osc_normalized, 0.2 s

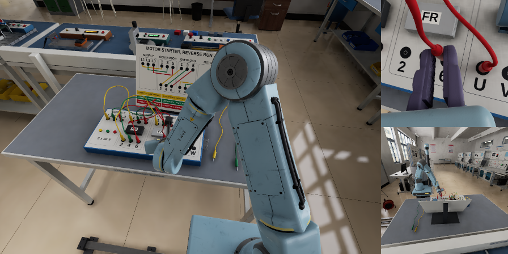R 430 352 895, 77 28 -58, 34 -94 0, 10. Base. Head 8 50. Camera 16 195 1479, 64 9 -77, 14 -99 0

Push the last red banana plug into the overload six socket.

[-0.008, -0.002, -0.031, -0.006, -0.008, 0.000, 1.00, 0.000, 0.000, 0.000, 0.000, 0.000]
